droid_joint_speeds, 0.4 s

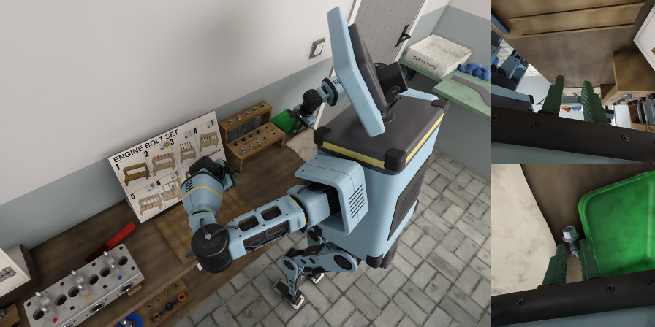R joints 97 55 -102 118 64 -73 -16, 432 -251 29, 18 -2 -98, 98 -8 18, 19. L joints 78 73 -75 114 120 -65 91, 367 250 108, -16 -67 -72, 91 -38 16, 26. Torso joints 473. Base. Camera -86 753 1002, 42 -50 -76, -71 -70 7

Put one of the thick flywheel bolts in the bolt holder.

[-0.06, -0.03, -0.02, -0.07, -0.05, 0.05, -0.01, 1.00, 0.00, 0.00, 0.00, 0.00, 0.00, 0.00, 0.00, 0.76, 0.000, 0.000, 0.000, 0.000]
